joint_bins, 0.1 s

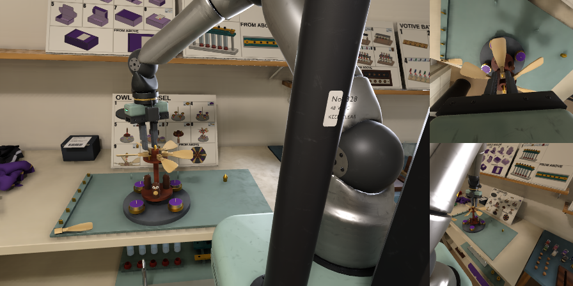R joints -16 39 35 95 -24 57 31, 441 348 998, -7 -3 -100, 47 -88 0, 18. Torso joints 579. Camera -304 291 1295, 92 -17 -36, -16 -99 4

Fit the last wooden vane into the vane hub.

119 124 124 130 133 126 152 41 128
